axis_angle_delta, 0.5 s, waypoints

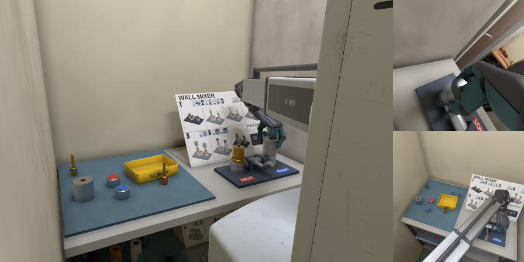R 651 -317 101, 1 0 -100, -84 -54 0, 51, tips 15 14 122, 24 80 123, 6 80 123, -9 32 78, -18 32 70. Base. Camera -147 353 433, 88 -39 -28, -40 -92 2

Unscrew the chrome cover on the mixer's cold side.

position: 0.0 0.0 0.0; rotation: 0.01 0.02 1.00 17.3; gripper: 3.4; thumb: 0.1 1.5 -0.2; index: -0.1 -1.0 -0.1; middle: 0.0 -1.1 -0.2; ring: 0.0 -0.2 -0.7; little: 0.2 -0.2 -0.8
